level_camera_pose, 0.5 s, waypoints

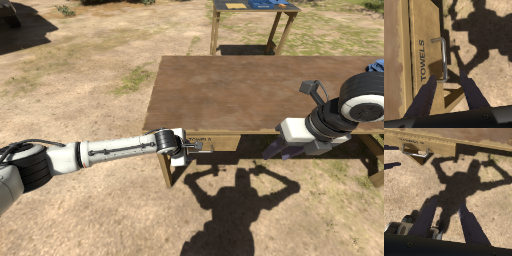R 246 409 254, -9 97 21, 100 8 4, 48. L -10 601 389, 26 86 43, 8 42 -90, 51. Base. Head 0 49. Camera 1365, 0 75 66, 100 0 0
R562602314491597521600508504048 L497650347526586543508542410051 B500500500 E500500

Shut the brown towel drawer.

R560609309491597521599507510126 L478637331518591537536529411128
